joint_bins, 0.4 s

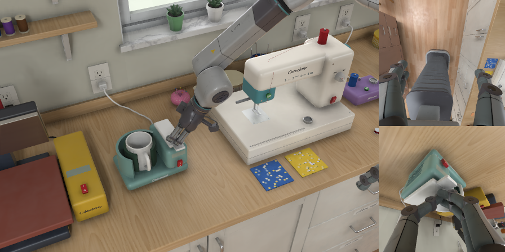R joints -58 122 2 71 -68 18 129, 537 -676 148, 41 -30 -86, 60 80 0, 0, tips 0 -6 144, 12 0 143, -12 3 146. L joints 103 12 -85 85 -78 98 -16, 409 -65 450, 0 0 -100, 0 -100 0, 126, tips 0 75 145, 12 -74 147, -12 -74 147. Torso joints 436. Camera 837 142 958, -30 -69 -66, -91 41 -2

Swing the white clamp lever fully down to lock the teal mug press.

179 129 99 152 118 142 134 75 128 103 134 128 153 133 128 152 132 128 130 129 131 128 128 129 255 128 128 128 128 128 128 128 128 128 128
